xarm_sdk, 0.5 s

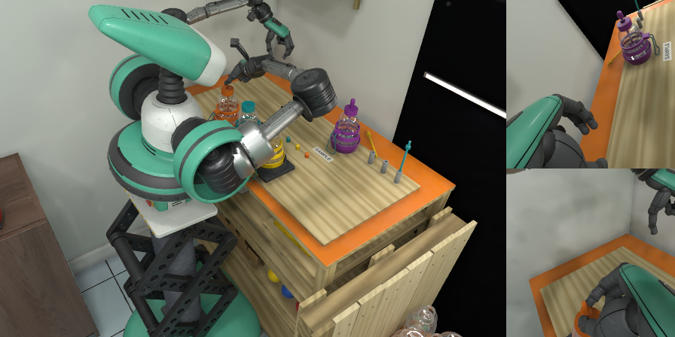R 366 271 1090, -44 50 -74, 76 65 -1, 3, tips 15 35 124, 16 61 125, 7 44 65, -10 42 59, -22 41 53. L 630 328 1096, 0 0 -100, -64 77 0, 40, tips 15 -19 124, 23 -74 125, 6 -74 125, -10 -40 66, -21 -39 59. Base. Camera -330 -858 1848, 44 61 -66, 82 -57 2
right.set_servo_cartesian([366.1, 271.2, 1090.2, -178.9, -42.1, 129.8])
right.set_gripper_position(29)
right.move_thumb(14.9, 34.5, 124.3)
right.move_index(15.9, 61.1, 125.2)
right.move_middle(6.7, 44.5, 65.4)
right.move_ring(-9.7, 42.0, 58.7)
right.move_little(-21.8, 40.8, 53.3)
left.set_servo_cartesian([629.9, 327.5, 1095.6, -179.9, -0.1, -140.1])
left.set_gripper_position(353)
left.move_thumb(15.3, -19.3, 124.3)
left.move_index(23.4, -74.0, 125.3)
left.move_middle(6.3, -74.4, 125.0)
left.move_ring(-9.8, -39.9, 66.4)
left.move_little(-21.0, -38.9, 59.5)
base.move(0.0, 0.0, 0.0)

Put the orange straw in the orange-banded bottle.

right.set_servo_cartesian([366.7, 270.8, 1073.2, -179.0, -42.2, 129.7])
right.set_gripper_position(0)
right.move_thumb(16.0, 40.7, 122.4)
right.move_index(16.7, 55.2, 123.5)
right.move_middle(6.7, 44.5, 65.5)
right.move_ring(-9.9, 42.2, 57.8)
right.move_little(-21.6, 40.8, 53.4)
left.set_servo_cartesian([629.9, 327.4, 1095.2, -179.9, -0.1, -140.1])
left.set_gripper_position(354)
left.move_thumb(15.3, -19.5, 124.3)
left.move_index(23.4, -74.8, 125.3)
left.move_middle(6.3, -74.3, 125.0)
left.move_ring(-10.7, -40.0, 66.0)
left.move_little(-21.4, -39.6, 59.8)
base.move(0.1, 0.0, 0.0)
